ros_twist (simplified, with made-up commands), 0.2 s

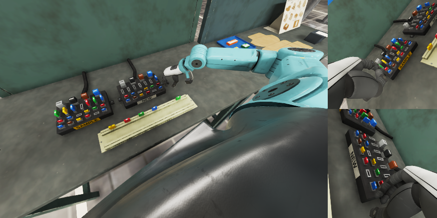R 448 -344 84, 6 -6 -100, 88 47 3, 18, tips 15 30 125, 24 63 125, 7 63 126. L 365 302 238, 0 0 -100, -91 42 0, 0, tips 33 -78 95, 29 -110 121, 6 -40 64. Base. Camera 111 -42 528, 43 -33 -84, -61 -80 0

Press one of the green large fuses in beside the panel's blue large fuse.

right_twist: {linear: {x: -0.083, y: -0.014, z: -0.017}, angular: {x: 0.08, y: 0.04, z: -0.69}}
right_gripper: {position: 0.018}
right_thumb: {thumb_x: 0.000, thumb_y: 0.000, thumb_z: 0.000}
right_index: {index_x: 0.000, index_y: 0.000, index_z: 0.000}
right_middle: {middle_x: 0.000, middle_y: 0.000, middle_z: 0.000}
left_twist: {linear: {x: 0.000, y: 0.000, z: 0.000}, angular: {x: 0.00, y: 0.00, z: 0.00}}
left_gripper: {position: 0.000}
left_thumb: {thumb_x: 0.000, thumb_y: 0.000, thumb_z: 0.000}
left_index: {index_x: 0.000, index_y: 0.000, index_z: 0.000}
left_middle: {middle_x: 0.000, middle_y: 0.000, middle_z: 0.000}
cmd_vel: {linear: {x: 0.000, y: 0.000}, angular: {z: 0.00}}
